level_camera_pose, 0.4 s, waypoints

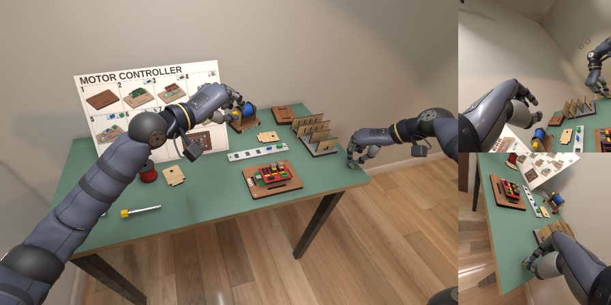R 404 526 483, -5 100 4, -86 -6 50, 0, tips 21 37 124, 17 53 125, 7 45 63, -10 43 56, -22 42 51. L 22 316 452, 58 64 50, -49 76 -42, 5, tips 15 -32 124, 15 -62 126, 6 -44 74, -10 -40 66, -21 -39 60. Base. Head -14 46. Camera 559, 0 71 70, 100 0 0
R601631371495600504414494550000t500500500i500500500m500500500r500500500l500500500 L505579363558564550451576458005t500500500i500500500m500500500r500500500l500500500 B500500500 E500500

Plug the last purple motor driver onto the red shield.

R601633371495600503413494550009t498490501i500509501l501499501 L506579364558565550451576458005m500501500
